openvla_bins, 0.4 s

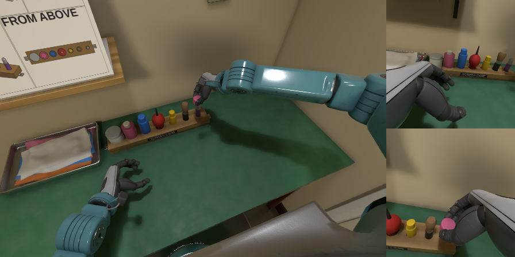R 15 -107 639, -44 54 72, -4 -81 58, 24, tips 14 27 124, 21 65 126, 4 66 126. L -165 138 563, 58 3 82, 63 62 -47, 52, tips 15 -14 124, 21 -81 126, 4 -80 125. Base. Head -20 53. Camera 1366, 0 -61 -80

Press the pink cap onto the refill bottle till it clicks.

91 159 109 128 113 107 23 128 128 128 128 128 128 128 128 128 128 128 128 128 128 128 138 128 128 128 128 128 128 128 128 128 128 128 128 128 128
